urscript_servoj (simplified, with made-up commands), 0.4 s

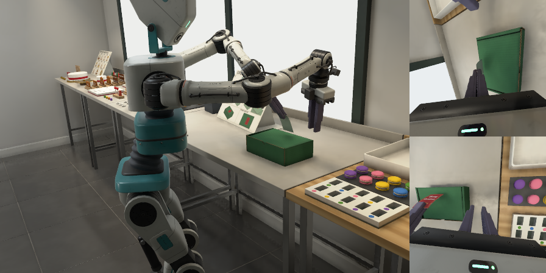R joints 88 21 -73 56 89 -95 19, 607 -139 162, 2 20 -98, 28 -94 -19, 22. L joints 112 2 -111 93 76 -86 27, 538 26 172, 56 28 -78, -70 -34 -62, 0. Torso joints 353. Base. Camera 74 -1456 582, 9 95 -30, 99 -11 -6
right: servoj([1.5408, 0.3703, -1.2781, 0.9779, 1.5448, -1.6578, 0.3277])
right: rq_move(211)
left: servoj([1.9570, 0.0385, -1.9338, 1.6231, 1.3336, -1.5067, 0.4657])
left: rq_move(254)
set_torso([0.353])
set_base([0.000, 0.000, 0.0000])

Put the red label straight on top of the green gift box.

right: servoj([1.5404, 0.3705, -1.2777, 0.9770, 1.5455, -1.6578, 0.3266])
left: servoj([1.9487, 0.0258, -1.9336, 1.6041, 1.3238, -1.5015, 0.4614])
left: rq_move(255)
set_base([0.000, 0.000, 0.0002])
